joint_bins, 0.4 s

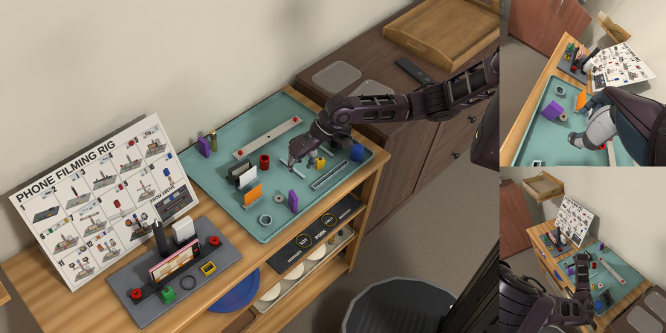R joints 24 17 -39 85 35 -57 -14, 494 -19 135, 3 0 -100, 68 73 2, 23, tips 13 15 104, 12 64 105, 5 37 62, -8 34 55, -18 33 50. Torso joints 831. Base. Camera 196 837 1184, 31 -58 -76, -89 -46 -1

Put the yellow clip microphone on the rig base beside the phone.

127 129 128 130 128 128 128 73 128 128 128 128 128 128 128 128 128 128 128 128 128 128 128 128 122 124 126
